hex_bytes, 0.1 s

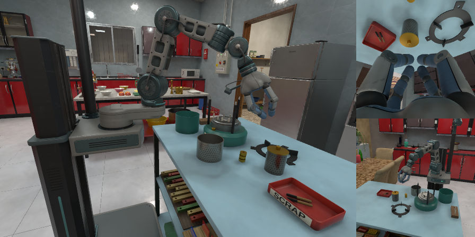R 336 155 610, 44 87 -22, 86 -34 38, 17, tips 0 -18 157, 17 0 157, 0 18 157, -18 0 157. Base. Camera 374, 1 29 96, 100 -2 0

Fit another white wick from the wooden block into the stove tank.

90186277B8288297F3E4F800800800800800800800800800800800800800800800
